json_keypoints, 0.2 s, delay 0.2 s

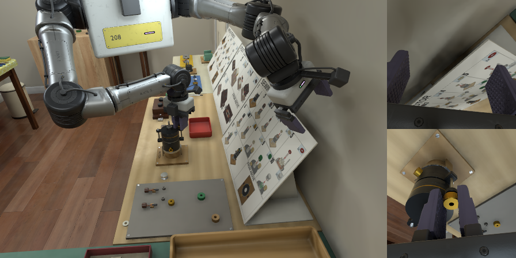R 325 71 940, 0 0 -100, 80 61 0, 18. L 701 254 1131, 11 60 -79, 21 -79 -57, 94. Base. Camera 1088 -167 1415, -79 30 -53, 38 92 -5
{"right": {"points": [324.6, 70.8, 1060.0, 309.6, 59.9, 939.9, 339.5, 82.7, 940.0]}, "left": {"points": [688.0, 181.2, 1225.9, 713.7, 208.6, 1098.5, 689.3, 298.7, 1163.9]}, "base": [0.0, 0.0, 0.000]}

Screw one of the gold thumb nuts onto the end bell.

{"right": {"points": [324.8, 71.0, 1060.0, 308.7, 50.3, 939.9, 340.5, 92.3, 940.0]}, "left": {"points": [688.2, 181.1, 1225.9, 713.8, 208.5, 1098.4, 689.4, 298.6, 1163.9]}, "base": [-0.2, 0.1, 0.000]}
